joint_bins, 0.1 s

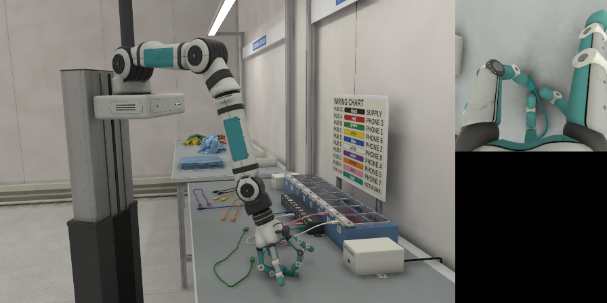R joints 24 83 80 157 10 14, 631 -238 861, 43 -12 -90, -86 24 -45, 29, tips 0 -23 133, 109 -35 133, 13 18 132, -13 18 133, -113 -36 129. Torso joints 995. Base. Camera 758 -1249 1366, -27 95 -16, 96 27 -3

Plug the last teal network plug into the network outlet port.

128 128 128 128 128 128 41 128 130 128 128 128 128 126 126 128 129 126 128 128 128 128 128 128 128 128
